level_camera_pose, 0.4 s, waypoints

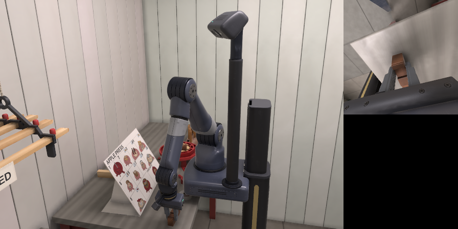R -26 787 1041, 6 98 19, -94 0 33, 26. Base. Camera 817, -1 31 95, 100 3 0
R494697510506598519406500533026 B500500500

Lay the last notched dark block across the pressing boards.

R493693510506598519406500533012
